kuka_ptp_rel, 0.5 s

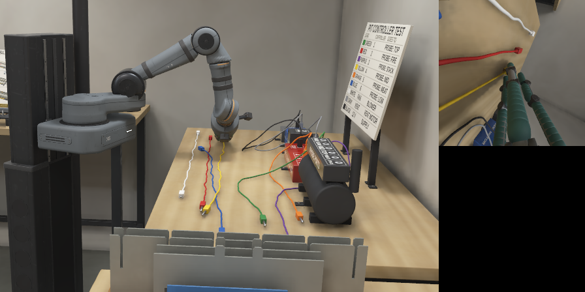R joints -57 33 51 119 68 71 22, 349 503 888, -30 81 -50, -90 -7 43, 28. Torso joints 728. Base. Camera 1033 -1457 1347, -33 92 -23, 94 34 3

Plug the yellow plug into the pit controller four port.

PTP_REL {A1 -0.02, A2 -0.23, A3 1.20, A4 -0.77, A5 0.21, A6 0.00, A7 -0.38}
GRIP(27.2)
